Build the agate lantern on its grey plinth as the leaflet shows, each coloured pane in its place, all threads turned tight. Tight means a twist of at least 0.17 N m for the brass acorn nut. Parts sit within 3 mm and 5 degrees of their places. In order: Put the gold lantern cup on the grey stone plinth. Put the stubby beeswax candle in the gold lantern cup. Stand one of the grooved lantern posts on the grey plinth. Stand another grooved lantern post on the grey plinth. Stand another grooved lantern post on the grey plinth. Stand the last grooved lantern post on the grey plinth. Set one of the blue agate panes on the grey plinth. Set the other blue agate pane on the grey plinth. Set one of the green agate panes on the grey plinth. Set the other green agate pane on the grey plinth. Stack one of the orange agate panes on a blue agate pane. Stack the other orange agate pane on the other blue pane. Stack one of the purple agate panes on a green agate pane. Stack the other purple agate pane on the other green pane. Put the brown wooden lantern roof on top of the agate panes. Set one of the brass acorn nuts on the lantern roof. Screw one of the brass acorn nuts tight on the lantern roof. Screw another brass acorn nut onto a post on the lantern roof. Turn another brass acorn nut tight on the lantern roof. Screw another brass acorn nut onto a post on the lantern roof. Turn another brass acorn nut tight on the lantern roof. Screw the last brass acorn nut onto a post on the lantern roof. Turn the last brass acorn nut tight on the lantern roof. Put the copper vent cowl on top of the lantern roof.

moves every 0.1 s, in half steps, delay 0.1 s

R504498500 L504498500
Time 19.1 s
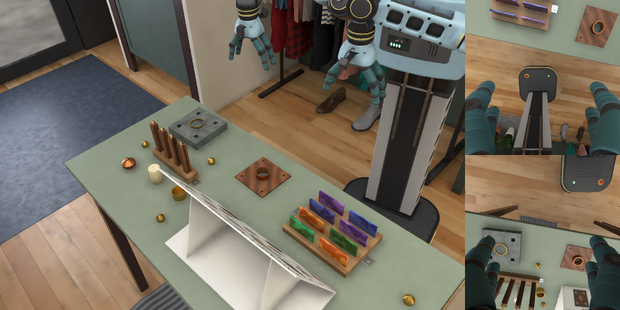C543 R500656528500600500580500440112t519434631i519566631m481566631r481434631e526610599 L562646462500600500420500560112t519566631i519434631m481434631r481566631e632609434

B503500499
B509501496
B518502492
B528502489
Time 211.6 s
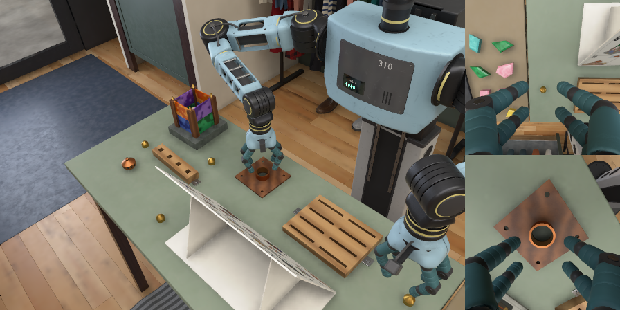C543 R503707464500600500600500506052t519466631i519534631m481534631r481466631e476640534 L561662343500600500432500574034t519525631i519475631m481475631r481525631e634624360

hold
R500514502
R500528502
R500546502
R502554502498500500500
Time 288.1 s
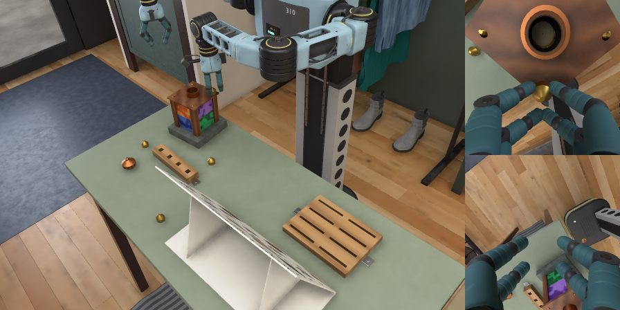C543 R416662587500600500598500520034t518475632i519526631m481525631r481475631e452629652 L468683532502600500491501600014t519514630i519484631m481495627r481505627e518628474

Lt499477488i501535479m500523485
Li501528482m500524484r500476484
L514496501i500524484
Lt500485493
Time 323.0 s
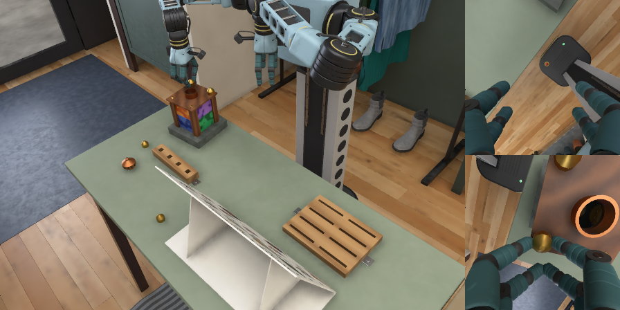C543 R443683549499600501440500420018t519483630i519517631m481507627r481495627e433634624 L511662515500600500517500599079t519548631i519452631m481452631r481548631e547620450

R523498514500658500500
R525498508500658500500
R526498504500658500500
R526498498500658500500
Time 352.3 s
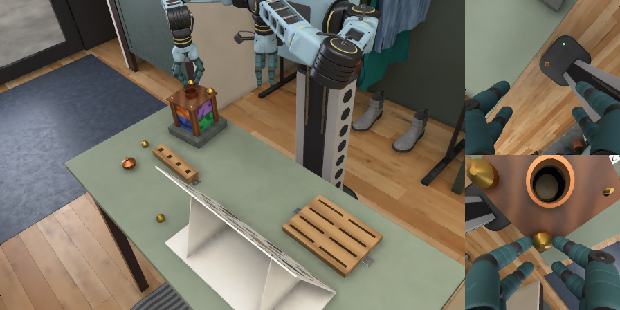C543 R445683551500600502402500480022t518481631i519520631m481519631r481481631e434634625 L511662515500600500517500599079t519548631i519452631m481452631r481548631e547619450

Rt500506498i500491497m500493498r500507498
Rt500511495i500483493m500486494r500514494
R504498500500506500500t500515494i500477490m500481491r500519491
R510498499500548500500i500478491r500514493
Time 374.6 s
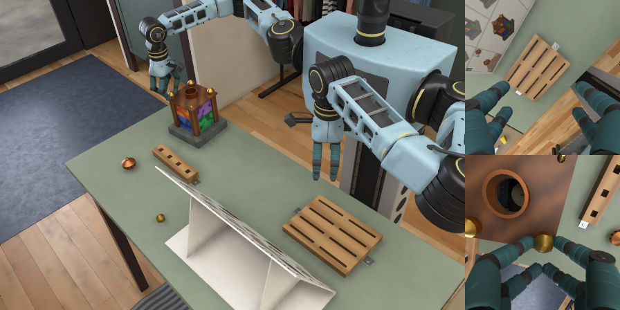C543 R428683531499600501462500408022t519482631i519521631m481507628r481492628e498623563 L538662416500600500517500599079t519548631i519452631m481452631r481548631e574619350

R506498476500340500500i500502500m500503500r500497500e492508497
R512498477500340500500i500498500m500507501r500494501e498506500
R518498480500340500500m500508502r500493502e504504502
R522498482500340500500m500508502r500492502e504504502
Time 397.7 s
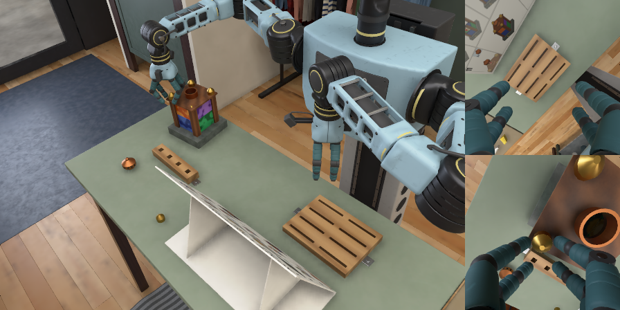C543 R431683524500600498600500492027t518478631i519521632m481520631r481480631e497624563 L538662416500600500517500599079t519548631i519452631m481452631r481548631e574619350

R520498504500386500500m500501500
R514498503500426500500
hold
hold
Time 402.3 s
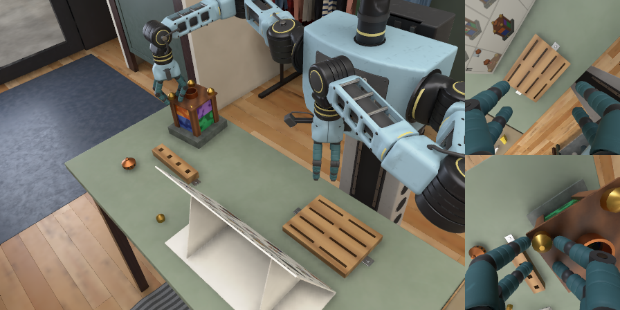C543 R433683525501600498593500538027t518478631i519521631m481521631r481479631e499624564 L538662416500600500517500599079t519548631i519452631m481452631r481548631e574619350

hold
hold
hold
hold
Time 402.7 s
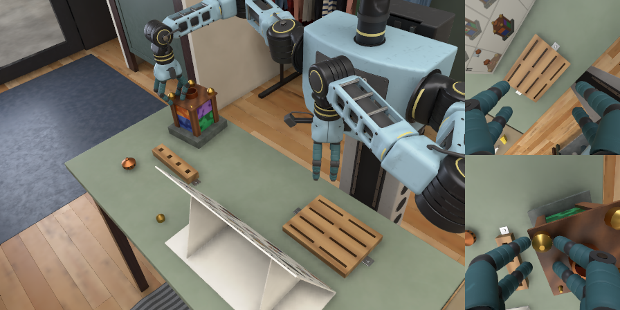C543 R434683525501600498585500553027t518478631i519521631m481521631r481479631e500624564 L538662416500600500517500599079t519548631i519452631m481452631r481548631e574619350

Rt500505500i500495500m500495500r500505500
hold
Ri500495500m500495500
Rt500501500i500498500m500499500r500501500
Rt500506498i500490496m500492497r500507497
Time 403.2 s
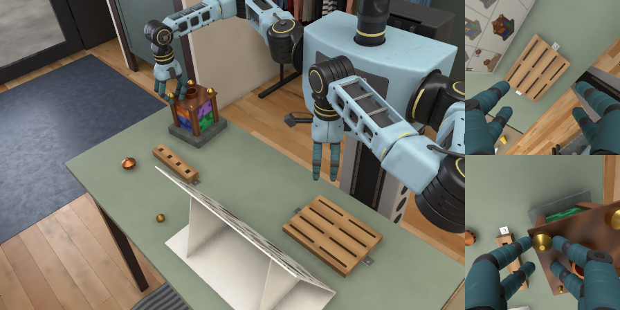C543 R434683525501600498585500552021t518481631i519519632m481517631r481483631e500624564 L538662416500600500517500599079t519548631i519452631m481452631r481548631e574619350

Rt500511496i500483493m500485494r500514494
R502498498500508500500t500514494i500478490m500481491r500519491
R496498498500546500500m500486493r500514494
R488498495500590500500t500514495i500478491m500490496r500510496
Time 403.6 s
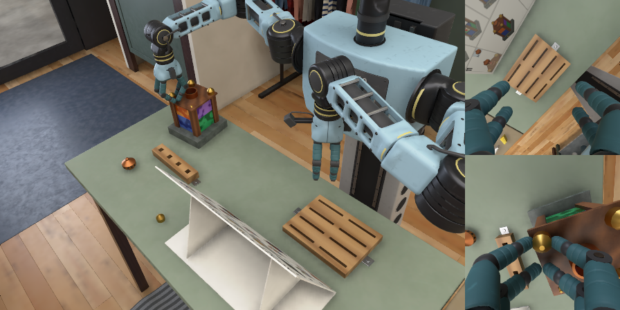C543 R434684525501600498586500552018t518482631i519517631m481506627r481493627e500624564 L538662416500600500517500599079t519548631i519452631m481452631r481548631e574619350

R484496497500626500500m500491496e486502495
R480496498500642500500e486504495
R480496502500648500500e486504495
R481496506502650500500e488500495
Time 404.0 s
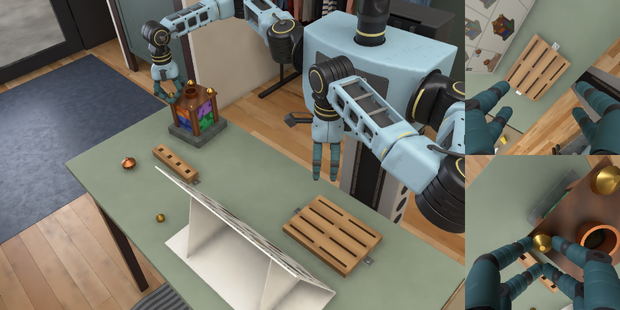C543 R431684524500600498600499496018t518483630i519517631m481505627r481494627e498624563 L538662416500600500517500599079t519548631i519452631m481452631r481548631e574619350

R485496513502650500500e488502495
R487496515502650500500
R490496517500650502500
R494496520500650502500
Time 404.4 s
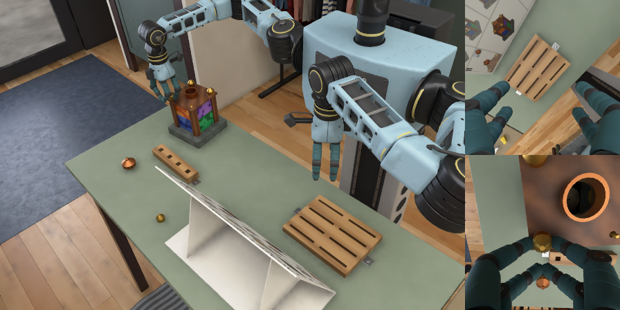C543 R428684526499600499564499424018t518483631i519517631m481505627r481494627e496624563 L538662416500600500517500599079t519548631i519452631m481452631r481548631e574619350

R500496522500650500500e502494500
R504496522500650500500e506500503
R508496523500650500500e506502503
R512496519502644500500
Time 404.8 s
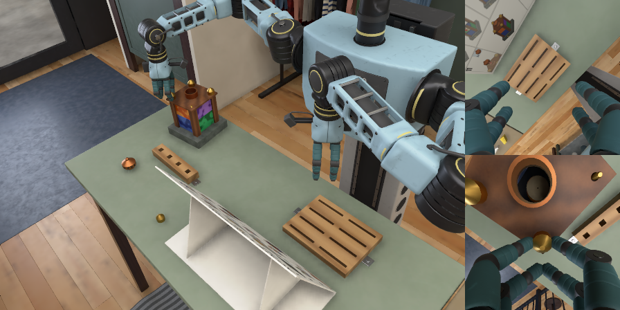C543 R427684529498600500487500401018t518483631i519517631m481505627r481494627e497623563 L538662416500600500517500599079t519548631i519452631m481452631r481548631e574619350

R511496513500604500500
R507496507500552500500t500510496i500483493m500493496r500507496
R500496496500476500500t500504499i500494498m500498499r500502499
R495496488500412500500t500499500i500501500m500501500r500499500
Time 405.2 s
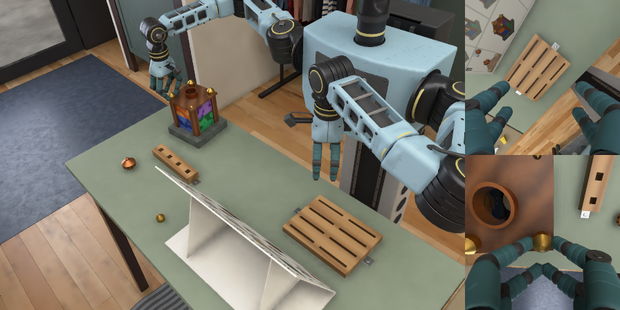C543 R428684532499600501431500428018t518483631i519517631m481505627r481494627e499623564 L538662416500600500517500599079t519548631i519452631m481452631r481548631e574619350

R494496481500368500500t500497500i500503500m500503500r500497500e486506495
R496496478500348500500t500496500i500504500m500504500r500496500e486508495
R502498476500342500500e492506497
R506500476500344500500i500501500m500504501r500496501e492506497
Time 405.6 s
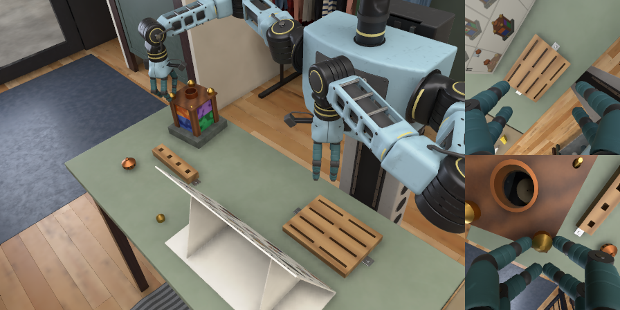C543 R427683530498600500482500402024t518479631i519520631m481508627r481491627e497623563 L538662416500600500517500599079t519548631i519452631m481452631r481548631e574619350

R510500481500364500500t500501500m500508502r500493502e498504500
R509498485500390500500t500501500m500509503r500491503e498504500
R509498491500430500500m500508503r500492503
Rm500506502r500494502
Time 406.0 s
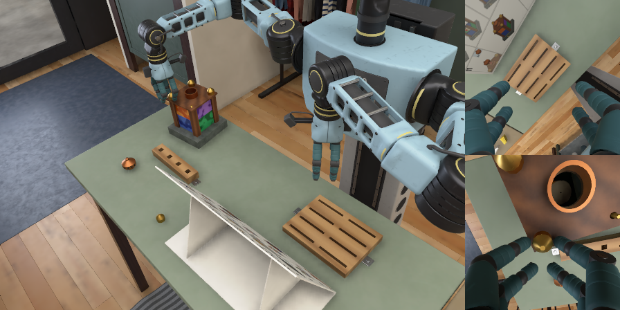C543 R428683526499600499557500418026t518479631i519521631m481515629r481485629e496624563 L538662416500600500517500599079t519548631i519452631m481452631r481548631e574619350

Rt500499500
hold
hold
Rm500501500r500499500
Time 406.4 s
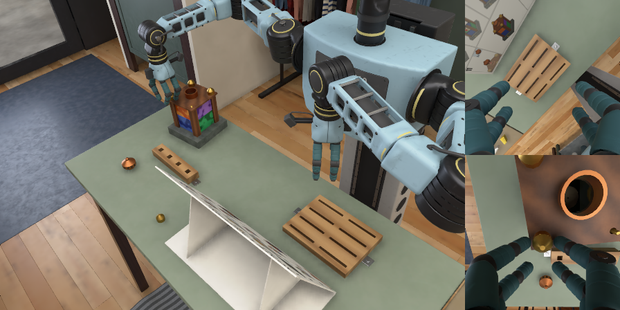C543 R428683526499600499569499428027t518478631i519521631m481521631r481479631e496624563 L538662416500600500517500599079t519548631i519452631m481452631r481548631e574619350

Rt500505500i500494500m500495500r500504500
hold
Ri500494500
Rt501500500i500500499m500496500r500504500
Rt500505498i500491497m500493498r500506498
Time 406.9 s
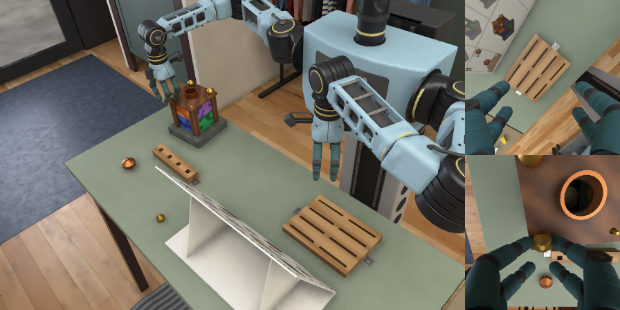C543 R428683526499600499569499427021t518481631i519519632m481516631r481483631e496624563 L538662416500600500517500599079t519548631i519452631m481452631r481548631e574619350

Rt500511496i500483493m500486494r500513495
R502498500500506502500t500514494i500477490m500482491r500518491
R500496504500542502500r500514493
R495496510500584500500t500514495i500477490r500510495
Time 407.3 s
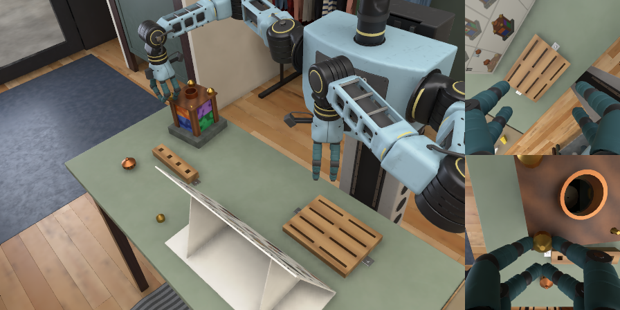C543 R428684526499600499567500426018t518483630i519517631m481505627r481493627e496624563 L538662416500600500517500599079t519548631i519452631m481452631r481548631e574619350

R495496516500618500500m500491496
R496496518500634500500e500500500
R500496520502638500500e506500503
R504496520502640500500e506502503
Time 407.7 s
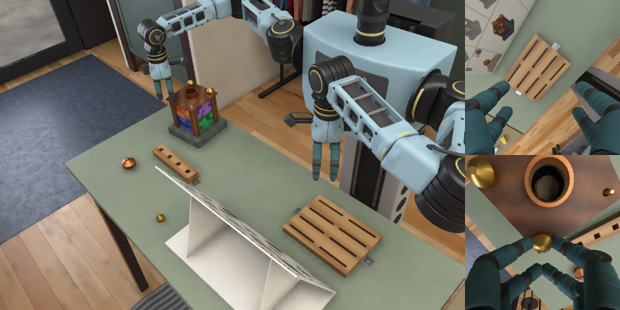C543 R427684529498600500502500400018t518483631i519517631m481505627r481493627e497624563 L538662416500600500517500599079t519548631i519452631m481452631r481548631e574619350

R508496521500640500500e508496503
R512496519500634500500e512498505
R511496513500598500500e508494503
R508496505500548500500t500511496i500483493m500493497r500507497e500500500
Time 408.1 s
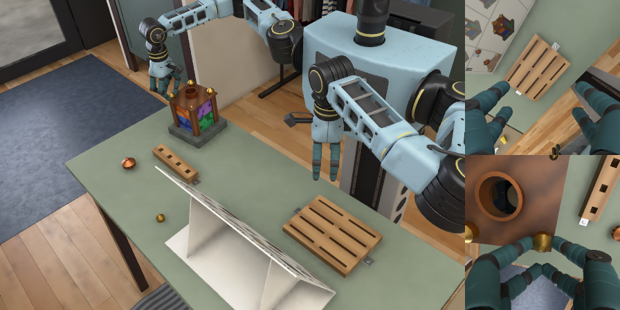C543 R428684532499600501440500420018t518483631i519517631m481505627r481493627e498623563 L538662416500600500517500599079t519548631i519452631m481452631r481548631e574619350

R500496496500474500500t500504499i500494498m500498499r500502499
R495494488500410500500t500499500i500501500m500501500r500499500
R494494481500368500500t500497500i500503500m500503500r500497500
R496496478500350500500t500496500i500503500m500504500r500497500e486506495
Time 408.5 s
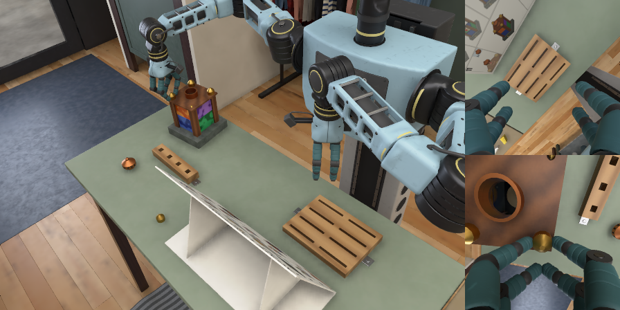C543 R427683531499600501453500412021t518481631i519518631m481506627r481492627e498623563 L538662416500600500517500599079t519548631i519452631m481452631r481548631e574619350

R502498476500342500500m500503500e492506497
R506498476500340500500r500498500e492508497
R512498477500340500500t500501500m500507502r500494502e498506500
R516498479500340500500t500501500i500501500m500509503r500492503e498508500
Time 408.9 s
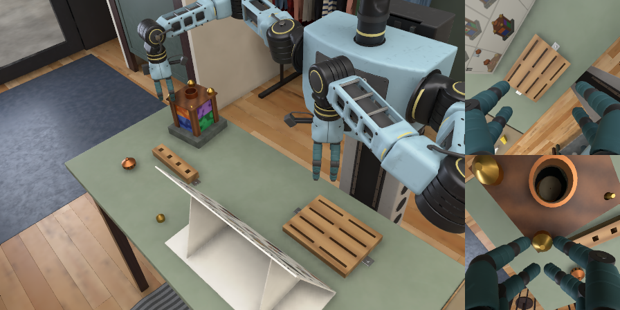C543 R427683527499600499537500407027t518478631i519521631m481509627r481489627e496624563 L538662416500600500517500599079t519548631i519452631m481452631r481548631e574619350

R522498482500340500500m500510503r500492503
R525498488500340500500m500507502r500493502
R527498492500340500500m500505501
R526500498500342500500r500497501e512500505
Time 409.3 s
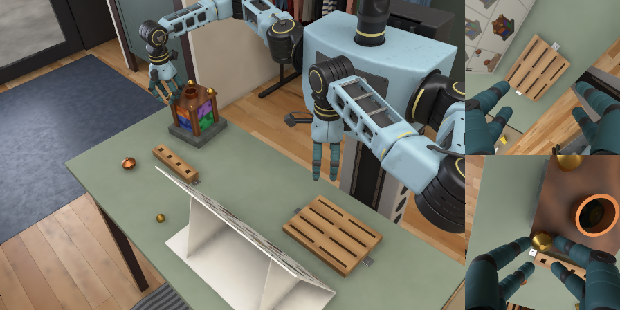C543 R430683524500600499595500470026t518479631i519521631m481519630r481481630e497624563 L538662416500600500517500599079t519548631i519452631m481452631r481548631e574619350

R524500502500362500500e512504505
R520500504500390500500t500499500
R514498503500430500500
R508498501
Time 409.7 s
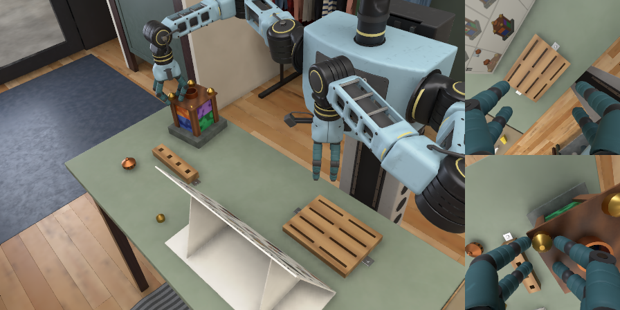C543 R433683525501600499591500542027t518479631i519522631m481521631r481479631e499624564 L538662416500600500517500599079t519548631i519452631m481452631r481548631e574619350

hold
hold
R502498500498498500500
hold
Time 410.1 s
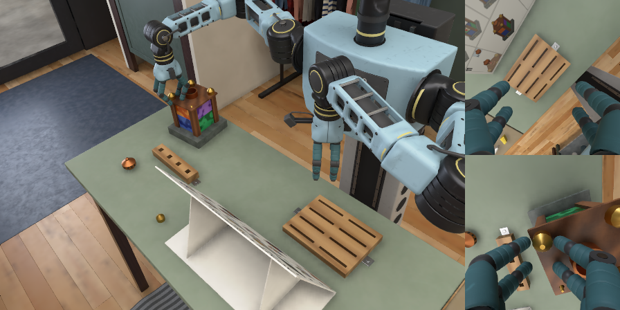C543 R434683525501600499586500551027t518478631i519522631m481521631r481479631e499624564 L538662416500600500517500599079t519548631i519452631m481452631r481548631e574619350

hold
hold
Rt500505500i500494500m500496501r500505500
hold
Ri500494500m500496500r500505500
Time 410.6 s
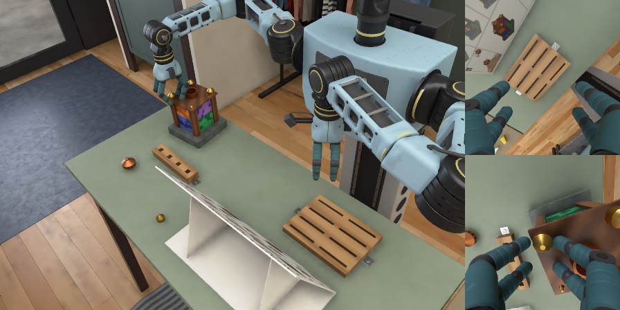C543 R434683525501600498586500551026t518479631i519521631m481521631r481479631e499624564 L538662416500600500517500599079t519548631i519452631m481452631r481548631e574619350

Rt500501500i500497499m500499500r500501500
Rt500505498i500490496m500492497r500508497
Rt500511496i500482493m500485494r500515494
R502498498500508500500t500514494i500477490m500480491r500519491
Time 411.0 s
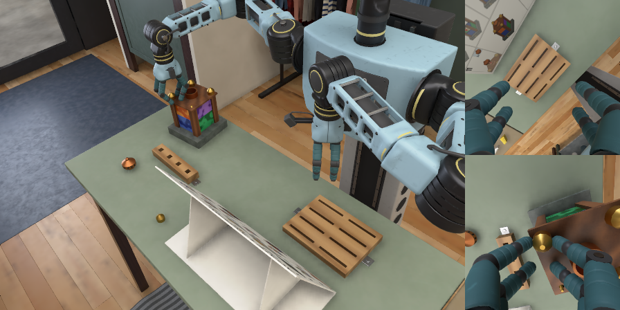C543 R434683525501600498586500551021t518482631i519518632m481516631r481484631e499624564 L538662416500600500517500599079t519548631i519452631m481452631r481548631e574619350

R496498498502548500500t500513495m500485493r500514493
R488498495502594500500t500514495i500477490r500510496
R482498496502630502500r500509496e486502495
R482496498500640502500e486506495
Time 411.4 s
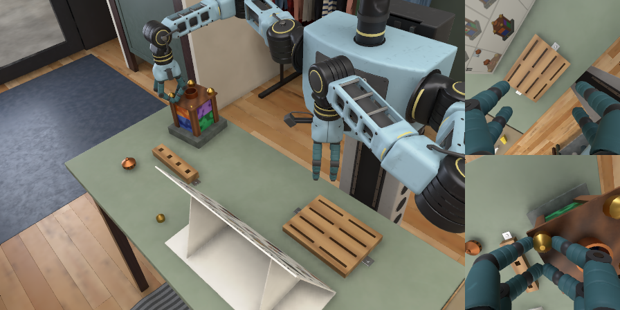C543 R432684524501600498597499523018t518483630i519517631m481506627r481494627e498624563 L538662416500600500517500599079t519548631i519452631m481452631r481548631e574619350

R486496501500606502500e492506497
R494496501500562500500e494500497
hold
hold
